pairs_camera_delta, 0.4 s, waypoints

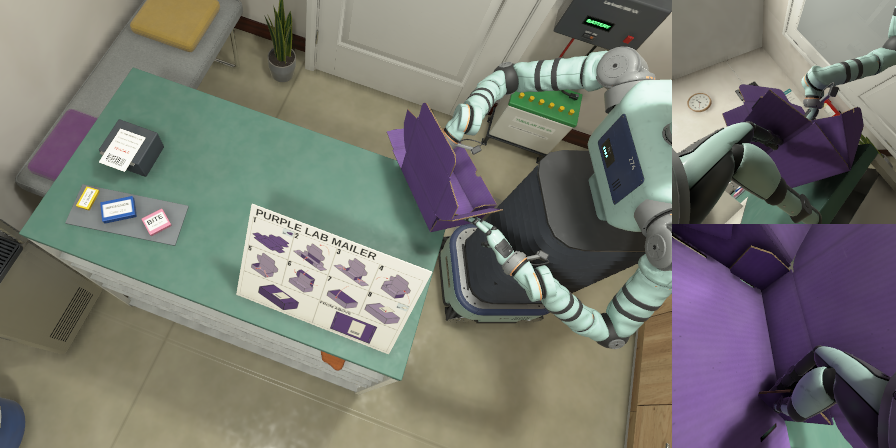R 241 -146 1357, -27 36 89, -67 59 -44, 0, tips 4 29 103, 17 36 103, 3 39 104. L 373 19 1241, -42 -27 87, 52 72 47, 81, tips 13 11 103, 16 -89 104, 4 -90 105. Base. Camera 2101, 8 -38 -92

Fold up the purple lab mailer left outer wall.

R: position x=-2 y=+7 z=+10 rotation rx=-0.1 ry=+1.4 rz=-0.6 thumb thumb_x=+14 thumb_y=+35 thumb_z=-17 index index_x=-2 index_y=-17 index_z=-11 middle middle_x=+2 middle_y=-7 middle_z=-5 | L: position x=+6 y=-6 z=+18 rotation rx=+10.8 ry=-0.2 rz=+12.2 grip=-1 thumb thumb_x=+0 thumb_y=-1 thumb_z=+0 index index_x=+10 index_y=-11 index_z=-6 middle middle_x=+0 middle_y=+0 middle_z=+0 | base forward=+0 left=+0 turn_left=+0.0
